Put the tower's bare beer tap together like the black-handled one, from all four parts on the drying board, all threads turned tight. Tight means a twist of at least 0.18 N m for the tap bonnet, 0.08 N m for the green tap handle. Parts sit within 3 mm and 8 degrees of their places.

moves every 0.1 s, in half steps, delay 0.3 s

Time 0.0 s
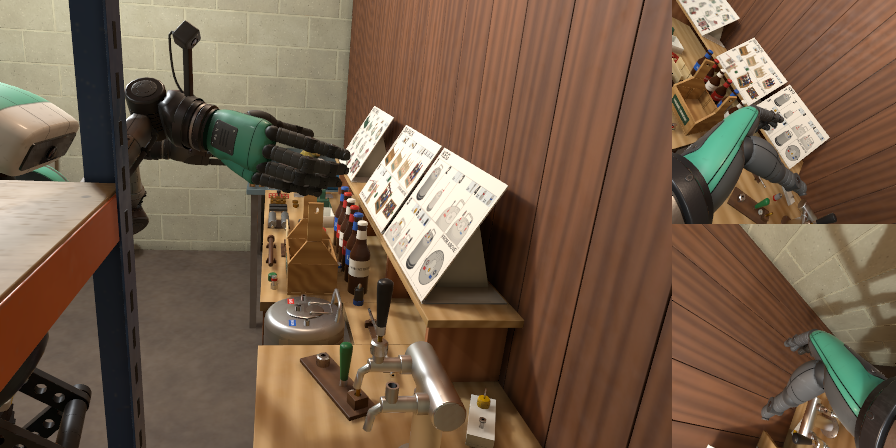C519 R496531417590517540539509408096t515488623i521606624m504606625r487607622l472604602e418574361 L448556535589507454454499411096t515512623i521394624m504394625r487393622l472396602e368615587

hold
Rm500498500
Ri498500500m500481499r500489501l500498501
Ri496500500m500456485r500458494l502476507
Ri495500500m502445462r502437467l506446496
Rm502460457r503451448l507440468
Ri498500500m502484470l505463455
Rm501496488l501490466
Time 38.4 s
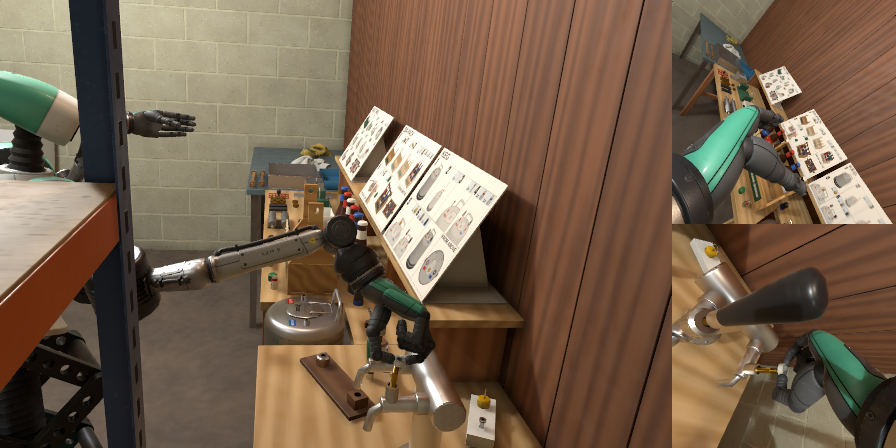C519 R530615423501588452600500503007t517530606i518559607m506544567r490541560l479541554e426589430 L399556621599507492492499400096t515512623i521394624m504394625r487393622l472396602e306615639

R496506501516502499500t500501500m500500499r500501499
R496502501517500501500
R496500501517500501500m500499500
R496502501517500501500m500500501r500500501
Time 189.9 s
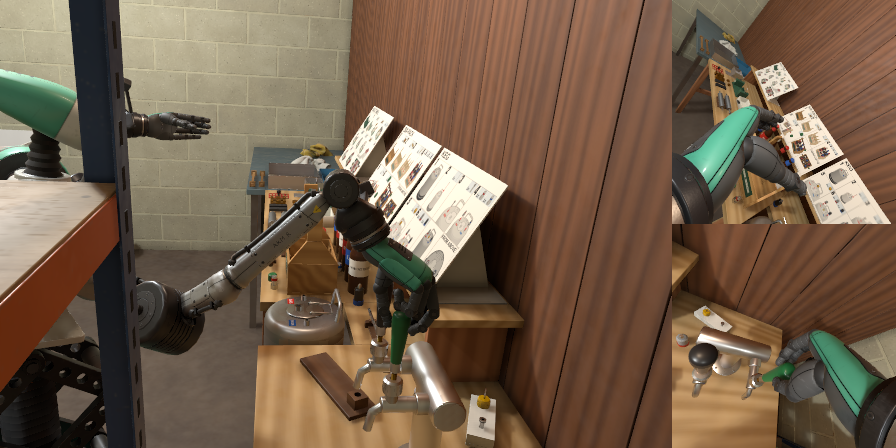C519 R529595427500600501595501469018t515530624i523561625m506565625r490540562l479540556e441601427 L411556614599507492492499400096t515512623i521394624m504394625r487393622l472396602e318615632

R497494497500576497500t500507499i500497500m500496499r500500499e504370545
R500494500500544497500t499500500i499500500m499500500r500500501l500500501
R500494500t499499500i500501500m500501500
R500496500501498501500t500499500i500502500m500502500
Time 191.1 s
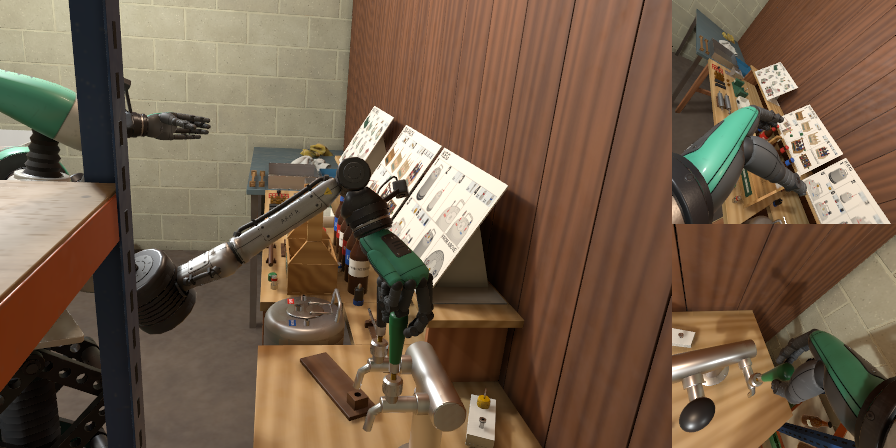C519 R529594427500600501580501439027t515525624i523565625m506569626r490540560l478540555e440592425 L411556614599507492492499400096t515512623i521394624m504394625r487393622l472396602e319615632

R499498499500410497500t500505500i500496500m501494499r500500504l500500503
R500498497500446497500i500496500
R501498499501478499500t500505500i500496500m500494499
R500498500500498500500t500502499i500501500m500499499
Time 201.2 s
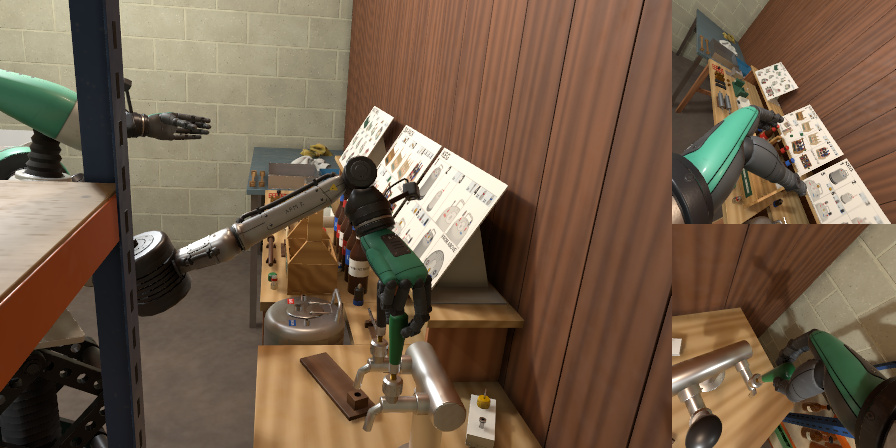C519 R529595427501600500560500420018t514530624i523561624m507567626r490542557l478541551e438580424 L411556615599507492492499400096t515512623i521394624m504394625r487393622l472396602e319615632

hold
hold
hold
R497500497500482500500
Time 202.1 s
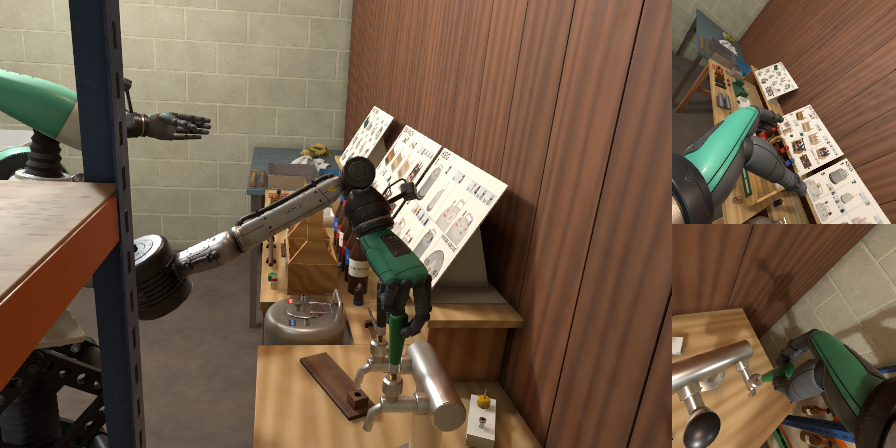C519 R529595426501600500567499426018t516531624i523561624m507566626r489543556l478542551e438586424 L411556615599507492492499400096t515512623i521394624m504394625r487393622l472396602e319615632

R499500499499474499500
R500500500
Rt499510497i500499500m500492497
hold
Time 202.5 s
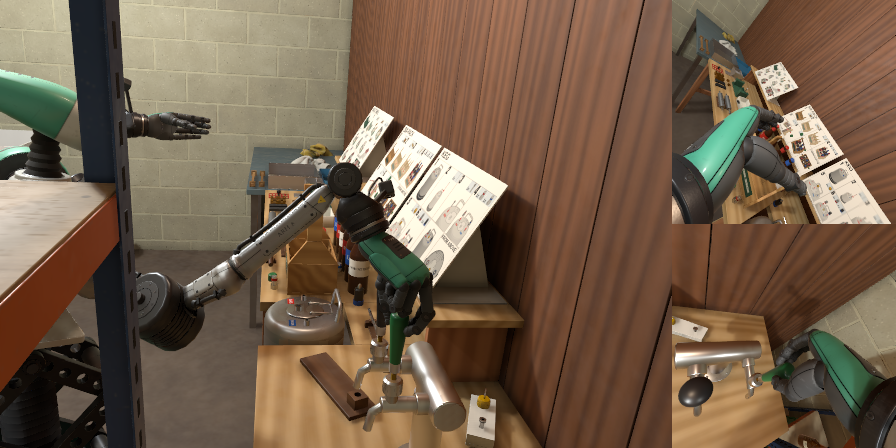C519 R529595426500600500586500449017t518531624i523562624m506566626r489543556l478542551e441599427 L411556614599507492492499400096t515512623i521394624m504394625r487393622l472396602e319615632

hold
hold
hold
R501500501
hold
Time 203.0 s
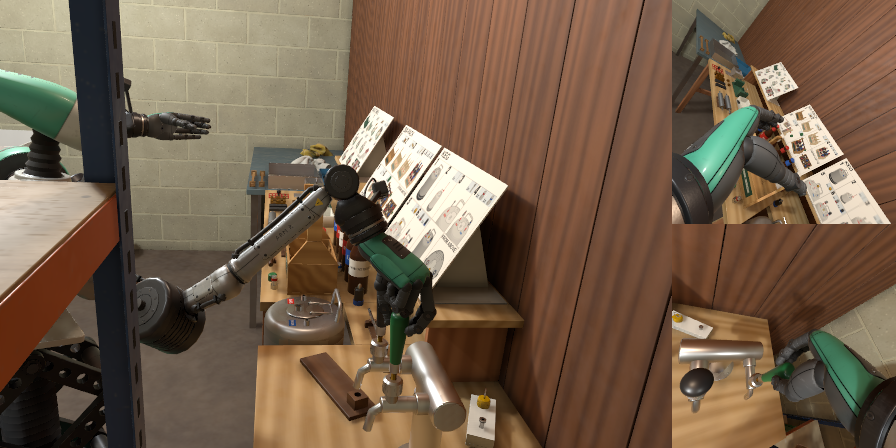C519 R529595427501600500588499453018t518531624i523562625m507566626r489543556l478542551e441600427 L411556614599507492492499400096t515512623i521394624m504394625r487393622l472396602e319615632

hold
Rt498510497
hold
R499500501
R498500504
R498500504
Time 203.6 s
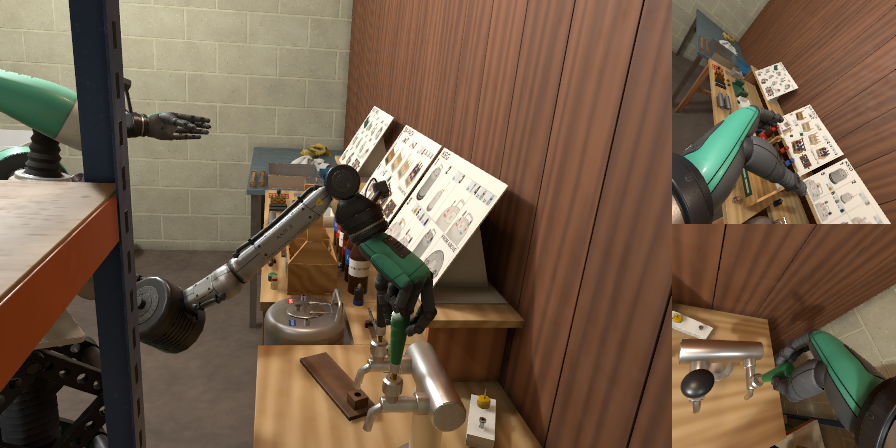C519 R529595427501600500588499452018t517531624i523562625m507566626r489543556l478542551e441600427 L411556614599507492492499400096t515512623i521394624m504394625r487393622l472396602e319615632

R500500506
Rt499505499i500499500m500496499
Rt500501500i500501500m500500501
Rt500499500m500501500
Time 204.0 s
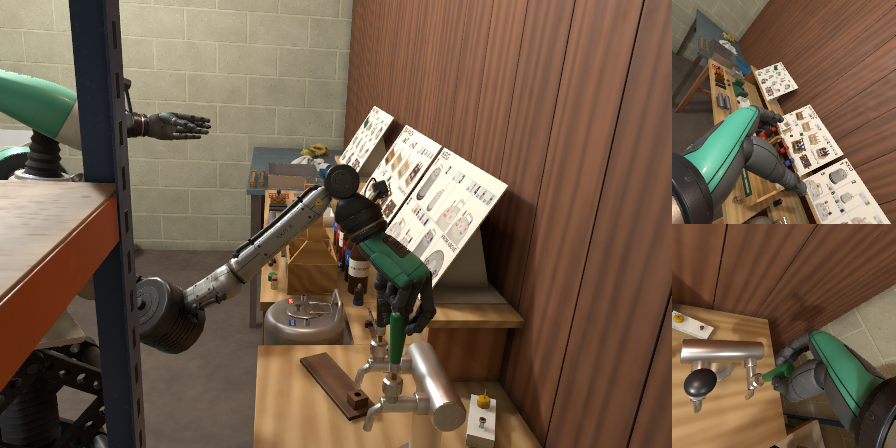C519 R529595427501600500588499452018t517530624i523562625m507566626r489543556l478542551e441600427 L411556614599507492492499400096t515512623i521394624m504394625r487393622l472396602e319615632

Rt500499500i500502500m500502500
Rt500498500i500503500m500502499
Rt500497500i500503500m500503500
Rt499492500i500509501m500507500r500499502l500499503
Rm500505500r500498506
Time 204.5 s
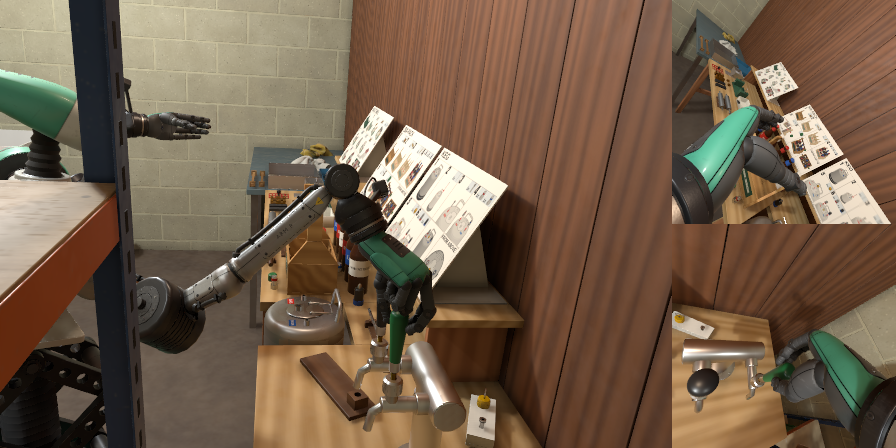C519 R529595428501600500588499452022t517528624i524563625m507568626r489543556l478542551e441600427 L411556614599507492492499400096t515512623i521394624m504394625r487393622l472396602e319615632

Rt499495500i500506500r500499505l501498506
Rt499497500i500503500l501499503
Rr500500502l500500503
Rr500500502l500500502
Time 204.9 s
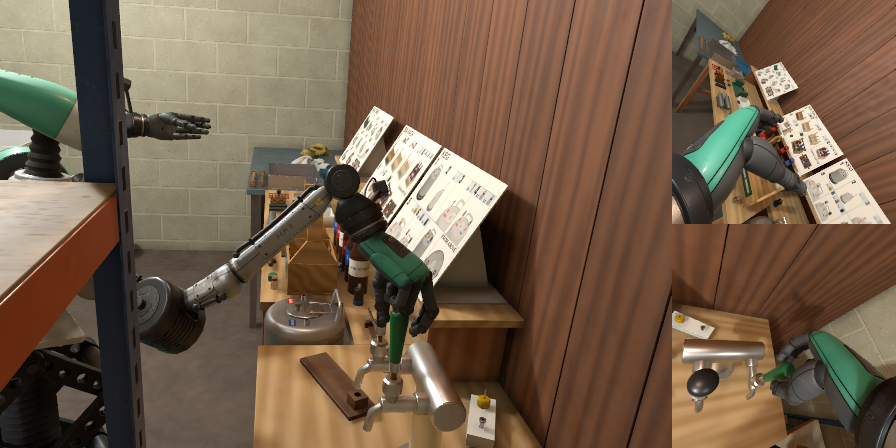C519 R529595428501600500588499452035t516522624i524571626m507574626r490541559l478541553e441600427 L411556614599507492492499400096t515512623i521394624m504394625r487393622l472396602e319615632

hold
Rr500500502
Rl501500501
Rr500500502
Rr500499501
R499492501t500495500i500505500m500505500l500499501
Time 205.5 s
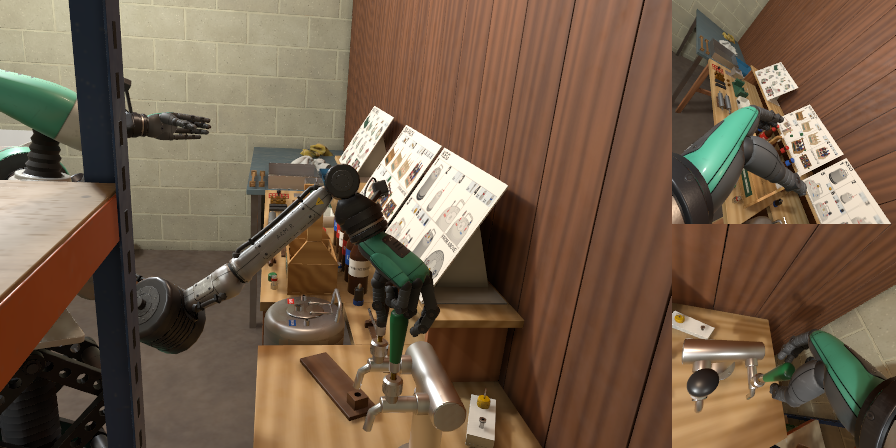C519 R529595428501600500588499452040t515519624i524574626m507574626r490541564l478540558e441600427 L411556614599507492492499400096t515512623i521394624m504394625r487393622l472396602e319615632

R499478501r500499501
R499458501499498499500
R496436504497496494500
R494422511496492487500
R489418518494486481500
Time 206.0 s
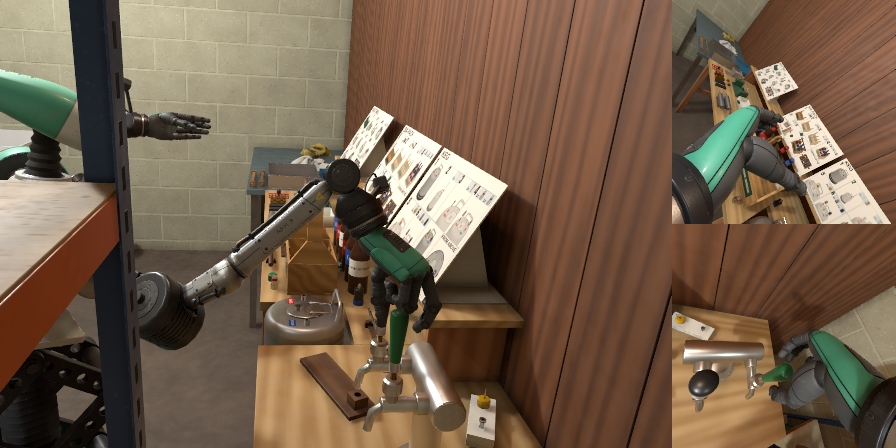C519 R529592428501600499588499453048t515515624i524578626m507578626r490540566l478539560e441598427 L411556614599507492492499400096t515512623i521394624m504394625r487393622l472396602e319615632

R487426528491480476500
R483436535486476470500
R482454533486476470500
R485472525487480477500
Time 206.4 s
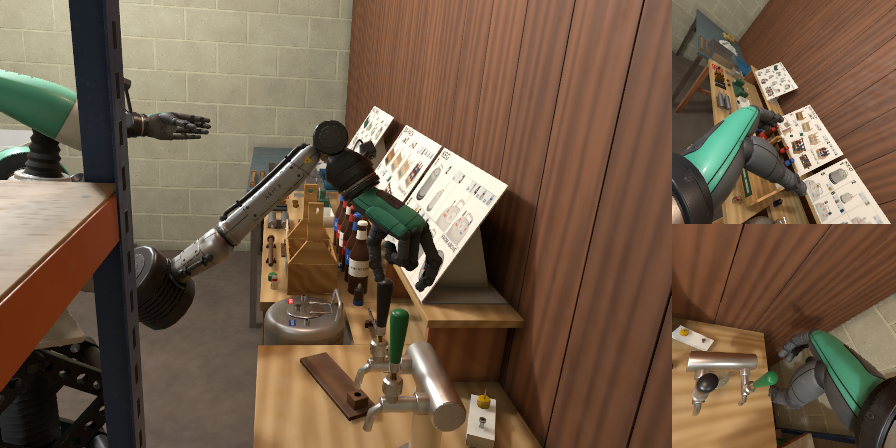C519 R527576431511599495591488460049t515514624i524579625m507579626r490540566l478539560e439587424 L411556614599507492492499400096t515512623i521394624m504394625r487393622l472396602e319615632

R489488515491488484500
R495496507
hold
hold
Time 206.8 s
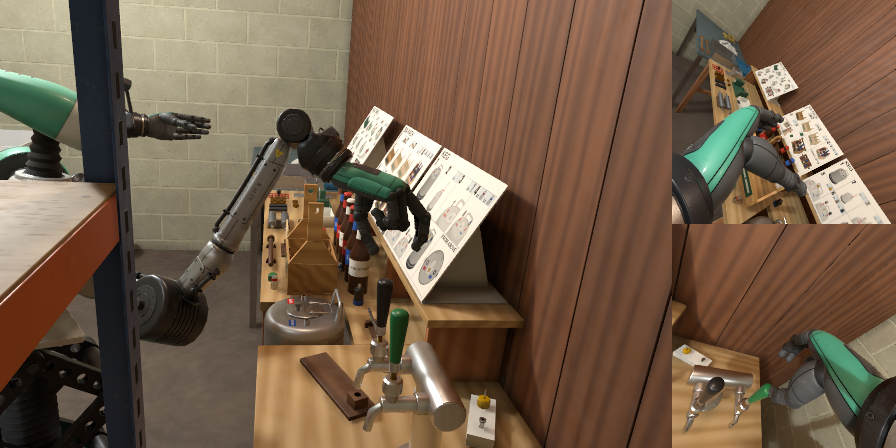C519 R524567436531594489591467476049t515514624i524579625m507579626r490540566l478539560e442598428 L411556615599507492492499400096t515512623i521394624m504394625r487393622l472396602e319615632

hold
hold
hold
hold
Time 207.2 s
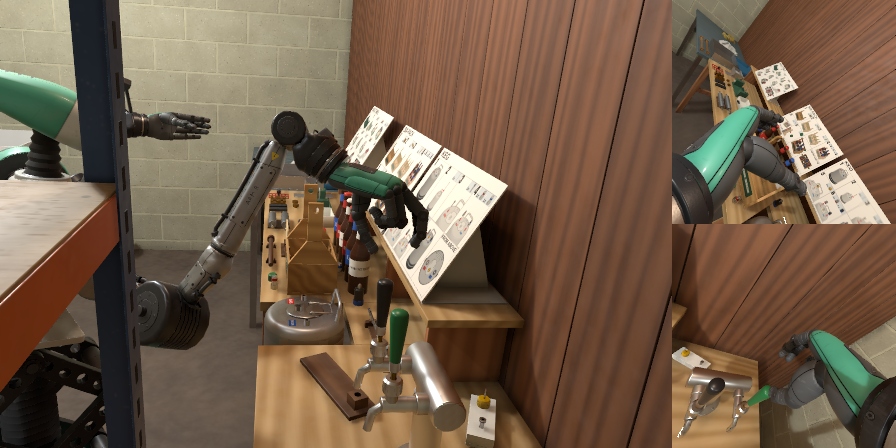C519 R524567437533594489591465477049t515514624i524579625m507579626r490540566l478539560e443601429 L411556614599507492492499400096t515512623i521394624m504394625r487393622l472396602e319615632

hold
hold
hold
hold
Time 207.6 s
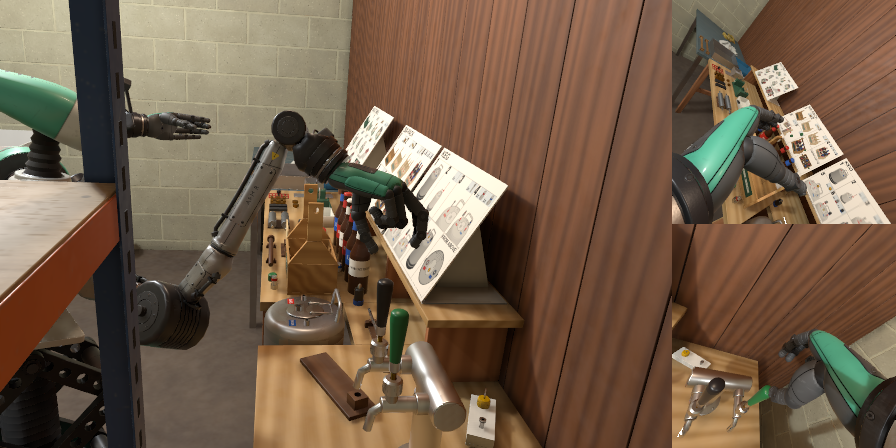C519 R524567437533594489591465477049t515514624i524579625m507579626r490540566l478539560e442601429 L411556614599507492492499400096t515512623i521394624m504394625r487393622l472396602e319615632

hold
hold
hold
hold
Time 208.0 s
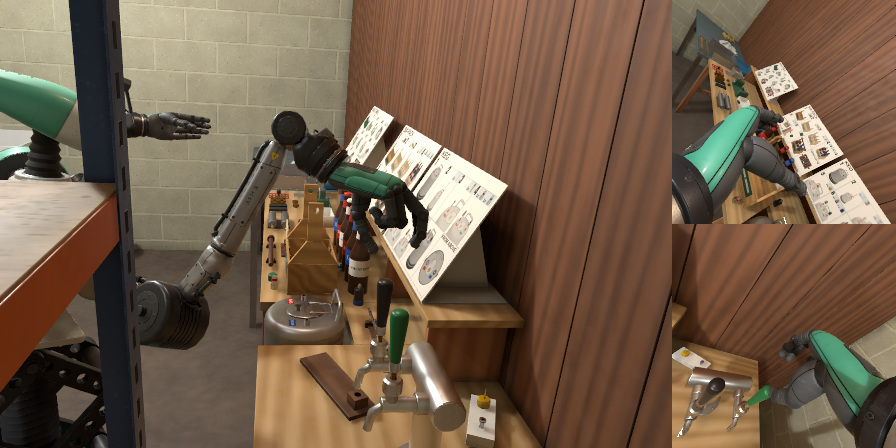C519 R524567437533594489591465477049t515514624i524579625m507579626r490540566l478539560e442601429 L411556614599507492492499400096t515512623i521394624m504394625r487393622l472396602e319615632

done
